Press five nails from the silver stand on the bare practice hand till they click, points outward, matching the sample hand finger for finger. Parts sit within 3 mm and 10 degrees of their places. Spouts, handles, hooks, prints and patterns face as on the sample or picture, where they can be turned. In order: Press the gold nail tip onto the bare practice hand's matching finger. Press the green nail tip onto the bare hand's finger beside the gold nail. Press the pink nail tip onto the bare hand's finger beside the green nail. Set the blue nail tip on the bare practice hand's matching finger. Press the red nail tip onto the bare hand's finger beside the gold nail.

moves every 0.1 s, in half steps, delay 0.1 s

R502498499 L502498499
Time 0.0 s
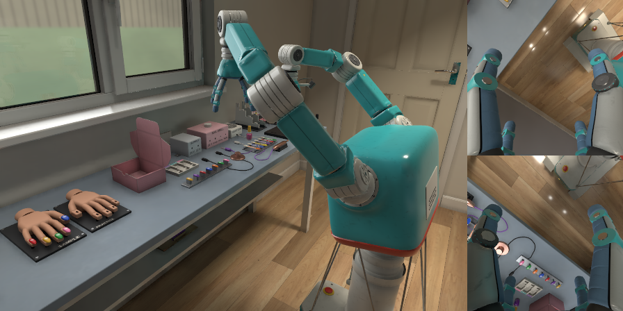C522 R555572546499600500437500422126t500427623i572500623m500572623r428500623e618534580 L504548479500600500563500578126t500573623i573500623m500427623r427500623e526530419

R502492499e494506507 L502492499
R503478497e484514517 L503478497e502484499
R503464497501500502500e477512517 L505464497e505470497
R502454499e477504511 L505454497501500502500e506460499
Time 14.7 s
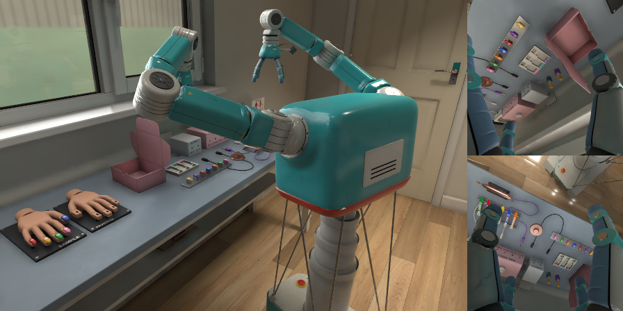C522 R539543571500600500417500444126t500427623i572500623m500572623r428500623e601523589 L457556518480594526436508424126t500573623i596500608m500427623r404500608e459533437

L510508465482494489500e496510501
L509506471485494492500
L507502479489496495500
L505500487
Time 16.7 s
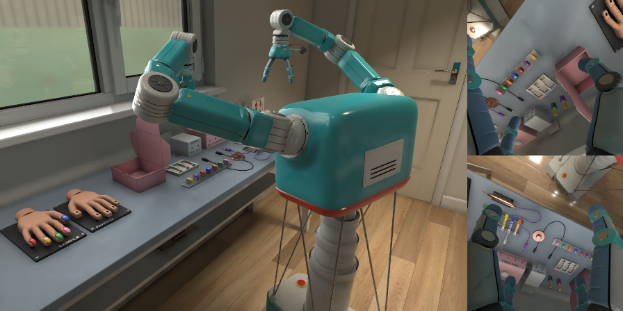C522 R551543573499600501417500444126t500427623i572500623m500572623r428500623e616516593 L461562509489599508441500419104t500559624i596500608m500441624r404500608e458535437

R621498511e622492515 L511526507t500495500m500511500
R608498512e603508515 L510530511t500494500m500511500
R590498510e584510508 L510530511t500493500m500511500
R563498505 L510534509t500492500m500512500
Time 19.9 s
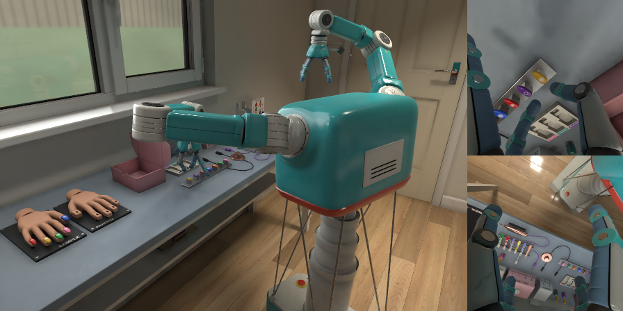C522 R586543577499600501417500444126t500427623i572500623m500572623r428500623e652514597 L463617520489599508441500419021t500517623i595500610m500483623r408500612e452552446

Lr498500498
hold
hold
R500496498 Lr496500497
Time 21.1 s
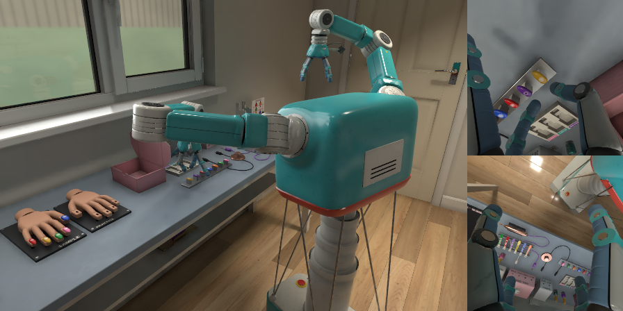C522 R586542576499600501417500444126t500427623i572500623m500572623r428500623e652514597 L463617520489599508441500419021t500517623i595500610m500483623r407500612e452552446

L502516499r498500498
L500522498r496500496
L500530500
L502530500
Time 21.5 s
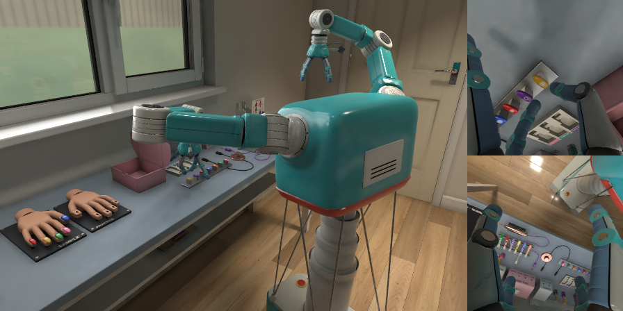C522 R586542576499600501417500444126t500427623i572500623m500572623r428500623e652514597 L463620520489599508440500420021t500517623i595500610m500483623r409500613e452554446

L500526498
R500498498 L500518498
L500508498
L500502498
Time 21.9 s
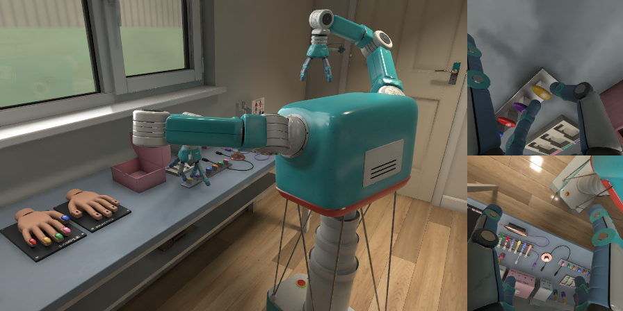C522 R586542576499600501417500444126t500427623i572500623m500572623r428500623e652514597 L463627520489599508440500420021t500517623i595500610m500483623r408500612e451557447

hold
hold
hold
L502498500
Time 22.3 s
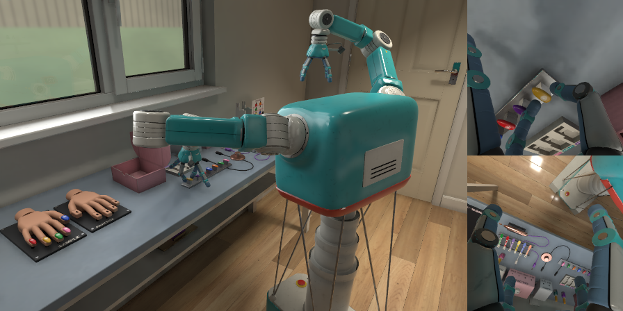C522 R586542576499600501417500444126t500427623i572500623m500572623r428500623e652514597 L463627520489599508440500420021t500517623i595500610m500483623r408500612e451557447

L501498502
hold
hold
L500496498
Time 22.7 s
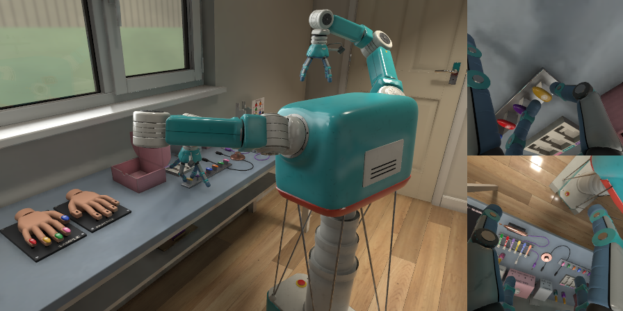C522 R586542576499600501417500444126t500427623i572500623m500572623r428500623e652514597 L463627520489599508440500420021t500517623i595500610m500483623r408500612e451557447

hold
hold
hold
Lt500495500m500504500
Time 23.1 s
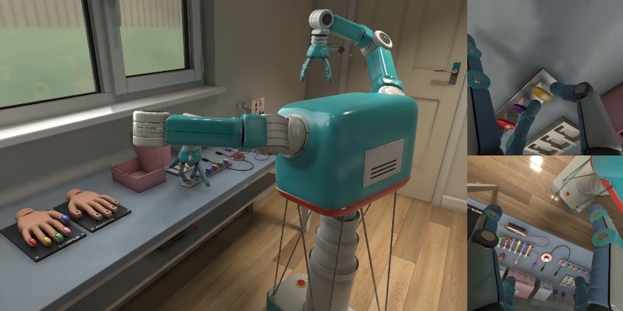C522 R586542576499600501417500444126t500427623i572500623m500572623r428500623e652514597 L463627520489599508440500420021t500517623i595500610m500483623r408500612e451557447

hold
Lt500495500m500504500
Lt500495500m500505500
Lt500495500
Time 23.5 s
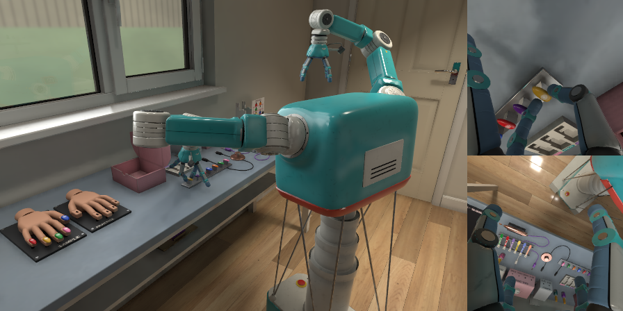C522 R586542576499600501417500444126t500427623i572500623m500572623r428500623e652514597 L463627520489599508440500420013t500513623i595500610m500486623r408500612e451557447

Lt500495500m500505500
Lt500497498i501500499m500504498
Lt500496497i498500501m500507496r498500499
Li497500503r501500500
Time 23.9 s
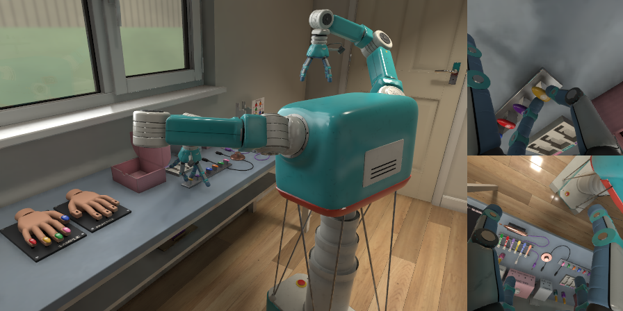C522 R586542576499600501417500444126t500427623i572500623m500572623r428500623e652514597 L463627520489599508440500420009t500510624i595500610m500488624r408500612e451557447

Lt500493497i496500503m500509496r502500501
Lm500508497r503500503
Li498500501r506500504
Li496500503
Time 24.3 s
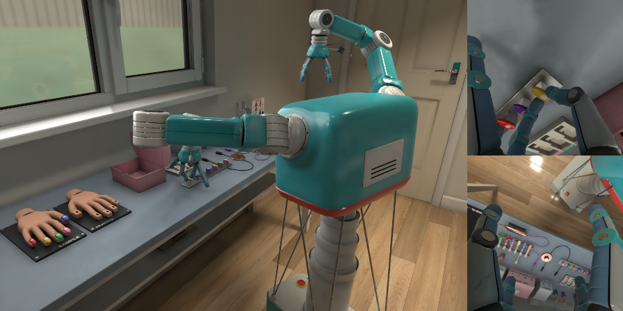C522 R586542576499600501417500444126t500427623i572500623m500572623r428500623e652514597 L463627520489599508440500420008t500510623i590500614m500489623r410500613e451557447

L500494500i495500503
L502484500i495500503r504500502
L504468499
L508450500i498500501m500509495
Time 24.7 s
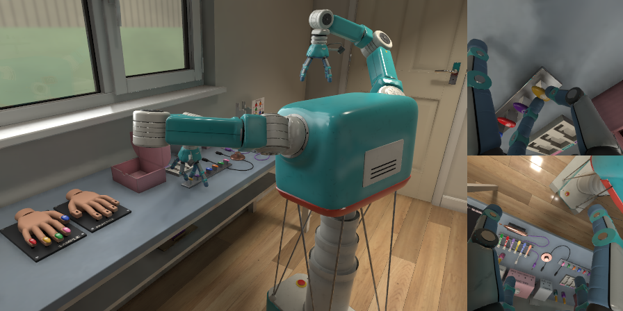C522 R586542576499600501417500444126t500427623i572500623m500572623r428500623e652514597 L463626520489599508440500420007t500509624i585500617m500489624r415500617e451557447

L512434501m500504498
L519424498i499500501
L519436496t500498502i513500491m500501502r487500491
L509468498
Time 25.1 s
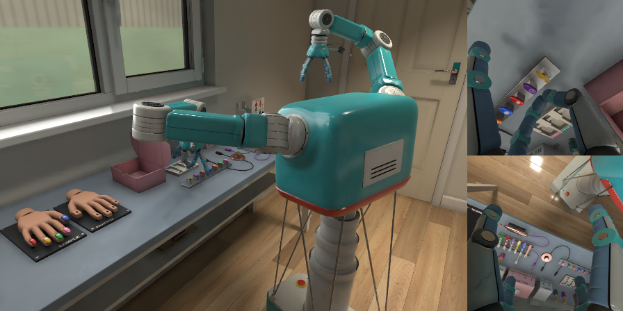C522 R586542576499600501417500444126t500427623i572500623m500572623r428500623e652514597 L466613520489599508440500420000t500505621i583500618m500494621r417500618e452552446

Lm500502501
L500498498t500498499m500503499
Lt500494496i499500500m500509495r501500501
Lt500495497i497500503m500507496r505500504
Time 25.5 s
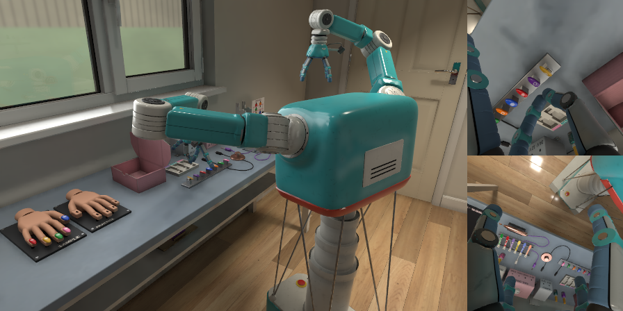C522 R586542576499600501417500444126t500427623i572500623m500572623r428500623e652514597 L467609520489599508440500420000t500504624i596500609m500493624r405500609e452550446

Li496500503
L498498500500502500500t500498499i498500501m500504498r503500502
L494500499500504500500t500505500i501500499m500497499r498500499
L488508499500506500500t500512500i504500497m500490500r495500496
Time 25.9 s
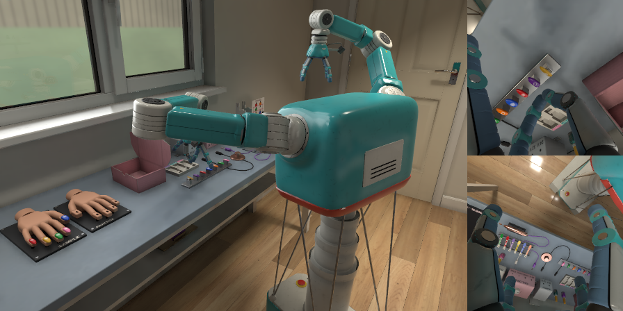C522 R586542576499600501417500444126t500427623i572500623m500572623r428500623e652514597 L467609520489599508440500420000t500504623i592500612m500494623r409500613e452550446

L482516500500510500500t500512500i504500497m500489500r495500496
L486524499500508500500t500509500
L492532498
L498538500500502500500i501500499
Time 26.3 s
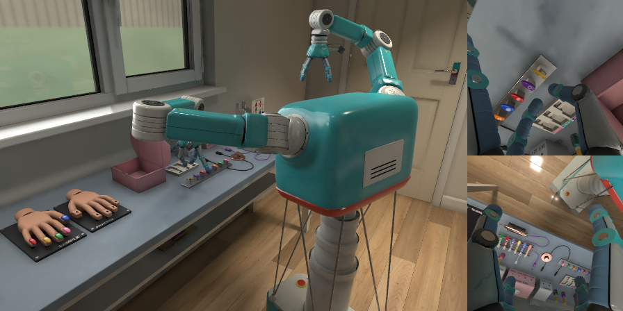C522 R586542576499600501417500444126t500427623i572500623m500572623r428500623e652514597 L464613520490599509435500424017t500516623i596500609m500485623r404500609e452552445

L500540500
L500534498
L500524498
L500514498
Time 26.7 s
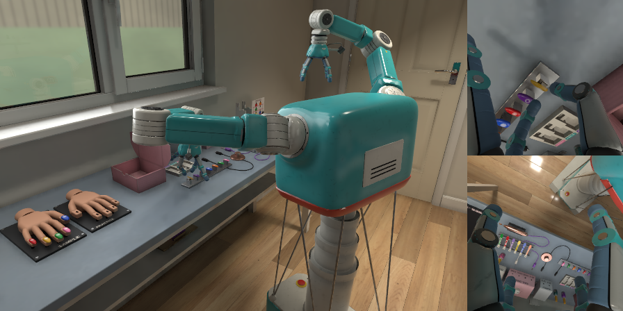C522 R586542576499600501417500444126t500427623i572500623m500572623r428500623e652514597 L463622520490599509435500424021t500517623i595500610m500483623r404500609e452555446

L500506498
hold
L502498500
hold
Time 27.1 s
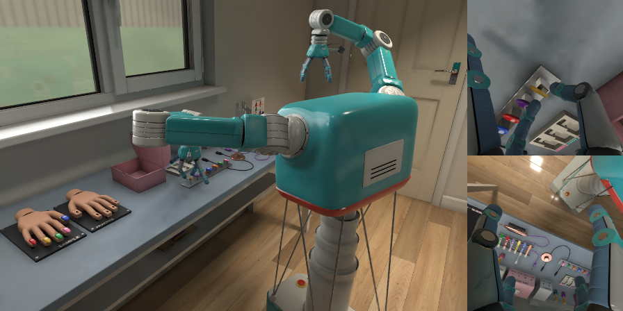C522 R586542576499600501417500444126t500427623i572500623m500572623r428500623e652514597 L463624520490599509435500424021t500517623i595500610m500483623r404500609e452556446

hold
L499500496
L497502495
L498502493
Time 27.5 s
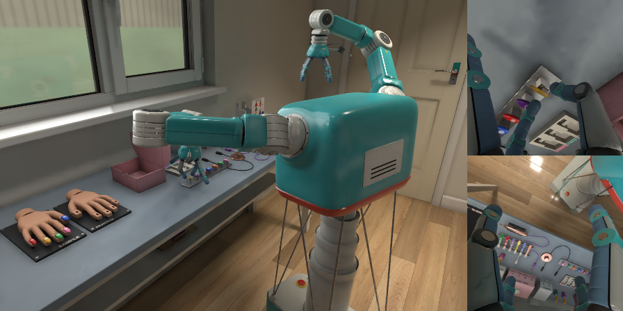C522 R586542576499600501417500444126t500427623i572500623m500572623r428500623e652514597 L463624520490599509435500424021t500517623i595500610m500483623r404500609e452557446

L498500493
L498498493
L497496495
L497496495
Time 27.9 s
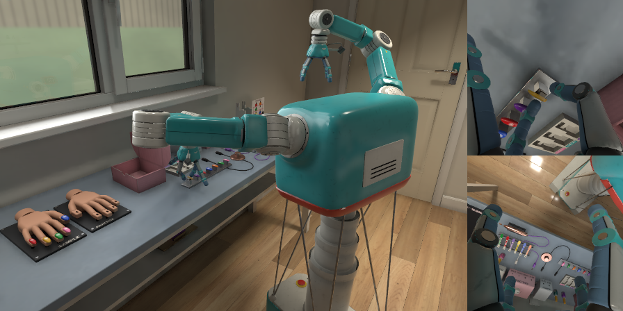C522 R586542576499600501417500444126t500427623i572500623m500572623r428500623e652514597 L463625519490599509435500424021t500517623i595500610m500483623r404500609e452556445

L497498495
L498498493
L498498493
hold
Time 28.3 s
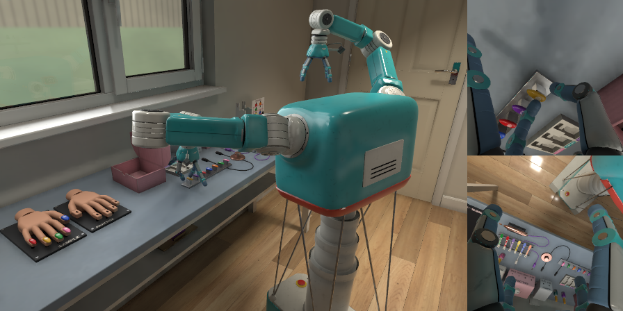C522 R586542576499600501417500444126t500427623i572500623m500572623r428500623e652514597 L462625518490599509435500424021t500517623i595500610m500483623r404500609e452556444

hold
hold
hold
L503496503501498502500
L505498505501496502500
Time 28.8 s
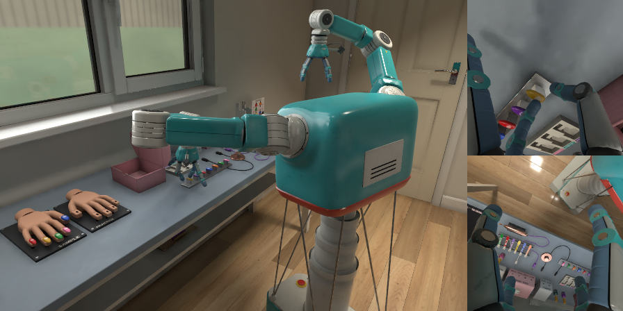C522 R586542576499600501417500444126t500427623i572500623m500572623r428500623e652514597 L462625517490599509435500424021t500517623i595500610m500483623r404500609e452556443

L506500510500494500500
L508502510500492500500
L508506508500492500500
L505508505
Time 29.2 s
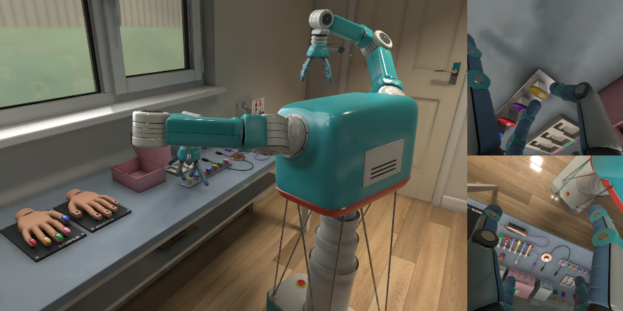C522 R586542576499600501417500444126t500427623i572500623m500572623r428500623e652514597 L463625519489599509438500421021t500517623i595500610m500483623r404500609e452557446

L501506502
L502504500
hold
hold
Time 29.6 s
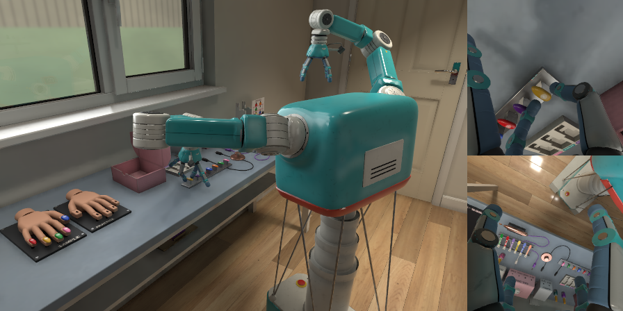C522 R586542576499600501417500444126t500427623i572500623m500572623r428500623e652514597 L463627520489599508440500420021t500517623i595500610m500483623r404500609e451558447

hold
Lt500495500m500505500
hold
Lt500495500m500505500
Lt500495500m500505500
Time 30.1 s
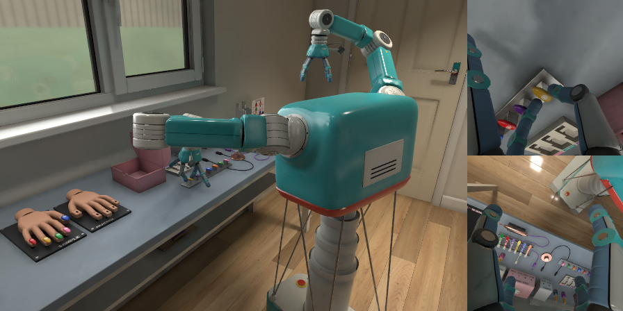C522 R586542576499600501417500444126t500427623i572500623m500572623r428500623e652514597 L463627520489599508440500420014t500513623i595500610m500486623r404500609e451558447

Lt500495500m500505500
Lt500499499m500502499
Lt500496497i500500499m500506496r501500501
Lt500495496i498500502m500508495r504500504
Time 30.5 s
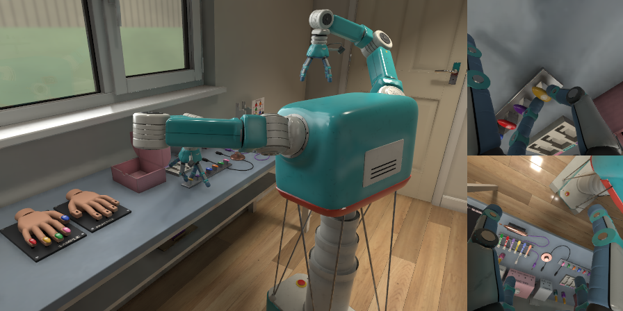C522 R586542576499600501417500444126t500427623i572500623m500572623r428500623e652514597 L463627520489599508440500420010t500512624i595500610m500488624r404500609e451558447

Lt500494497i496500503r505500504
L500498498i497500503m500507497r505500504
Li497500502r503500503
Li496500503
